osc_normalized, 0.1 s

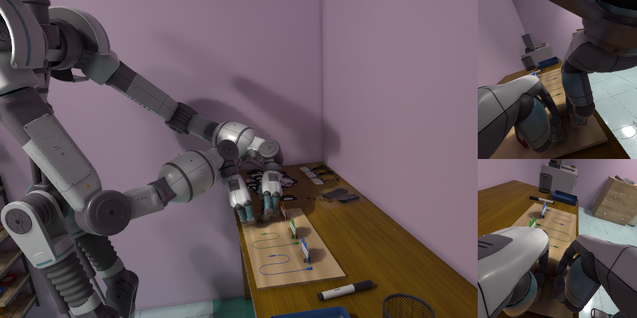R 568 64 10, 27 11 -96, 5 -99 -10, 0, tips 23 47 133, 28 67 136, 9 55 80. L 608 72 11, -22 -25 -94, -25 95 -20, 0, tips 24 -48 133, 28 -66 135, 9 -56 80. Base. Camera 622 -949 535, -8 96 -28, 99 6 -8

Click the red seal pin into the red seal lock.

[0.001, 0.001, -0.003, 0.000, -0.001, -0.008, 1.00, 0.000, 0.000, 0.000, 0.002, -0.009, -0.002, 0.000, 0.000, 0.000, 0.000, -0.003, -0.008, 0.010, 0.004, 0.034, 1.00, 0.008, -0.010, -0.005, 0.000, 0.006, 0.000, 0.000, 0.000, 0.000, 0.000, 0.000, 0.000]
